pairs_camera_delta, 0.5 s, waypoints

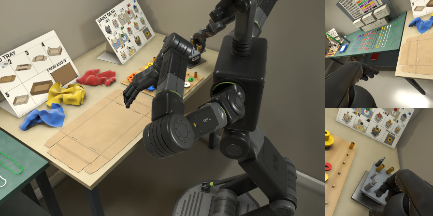R 203 -327 1853, 0 76 65, -61 -52 60, 15, tips 15 26 124, 15 68 126, 6 44 71, -10 41 62, -22 40 57. L -55 -29 1106, 3 77 63, 100 -7 4, 96, tips 15 12 123, 21 -106 124, 4 -106 125, -13 -107 122, -28 -104 102. Base. Camera 1069, -3 -77 -64

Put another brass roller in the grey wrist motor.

R: position x=-18 y=+95 z=-35 rotation rx=-1.0 ry=-14.8 rz=-14.7 grip=-1 thumb thumb_x=+0 thumb_y=-1 thumb_z=+0 index index_x=+0 index_y=+0 index_z=+0 middle middle_x=+0 middle_y=+0 middle_z=+2 ring ring_x=+0 ring_y=+0 ring_z=+3 little little_x=+0 little_y=+0 little_z=+2 | L: position x=+0 y=+0 z=+0 rotation rx=+0.0 ry=+0.0 rz=+0.0 | base forward=+0 left=+0 turn_left=+0.0
